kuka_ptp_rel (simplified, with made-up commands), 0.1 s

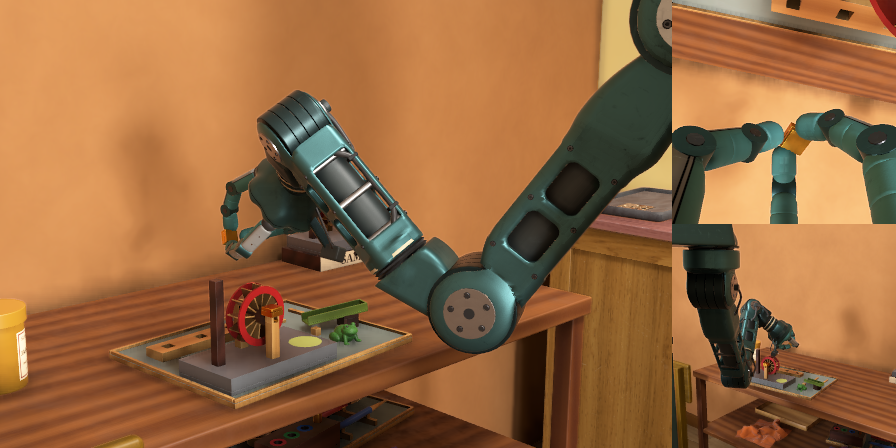R joints -44 27 111 -54 -109 -60, 547 263 151, 77 26 -58, -13 96 26, 13, tips 0 -10 148, 16 9 152, -14 8 151. Torso joints 501. Camera -563 690 412, 87 -44 -21, -45 -89 0

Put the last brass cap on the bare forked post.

PTP_REL {A1 -0.59, A2 0.24, A3 -0.37, A4 -1.51, A5 0.79, A6 -3.87}
GRIP(0.0)
